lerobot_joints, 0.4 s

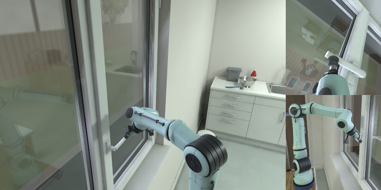R joints 61 -10 33 108 32 47 -93, 673 -246 1368, 65 1 -76, -59 64 -49, 40. Camera 223 500 1970, 39 -84 -39, -91 -43 0
{"j1.pos": 61.3, "j2.pos": -9.9, "j3.pos": 32.6, "j4.pos": 108.3, "j5.pos": 32.0, "j6.pos": 47.2, "j7.pos": -92.5, "grip.pos": 100}

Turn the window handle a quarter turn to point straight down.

{"j1.pos": 60.2, "j2.pos": -5.5, "j3.pos": 30.7, "j4.pos": 108.3, "j5.pos": 39.0, "j6.pos": 50.2, "j7.pos": -93.9, "grip.pos": 100}
